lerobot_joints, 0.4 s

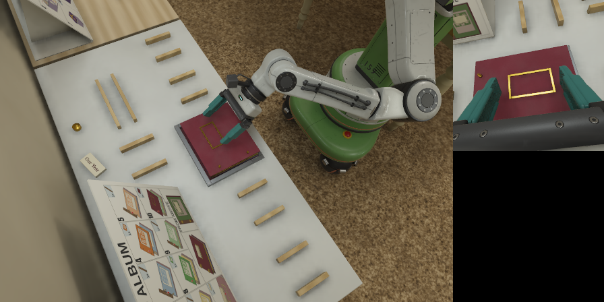R joints -77 60 92 118 -30 -64 137, 852 77 76, 75 0 -66, 0 -100 0, 87. Torso joints 395. Base. Camera 1069 420 773, -26 -34 -90, -87 50 6
{"j1.pos": -76.9, "j2.pos": 59.7, "j3.pos": 92.4, "j4.pos": 118.2, "j5.pos": -30.0, "j6.pos": -64.2, "j7.pos": 136.6, "grip.pos": 93, "t1.pos": 394.8, "forward.pos": 0.0, "left.pos": 0.0, "turn_left.pos": 0.0}

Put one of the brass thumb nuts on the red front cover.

{"j1.pos": -76.9, "j2.pos": 59.7, "j3.pos": 92.5, "j4.pos": 118.2, "j5.pos": -30.0, "j6.pos": -64.2, "j7.pos": 136.6, "grip.pos": 93, "t1.pos": 394.8, "forward.pos": 28.5, "left.pos": -5.9, "turn_left.pos": 0.0}
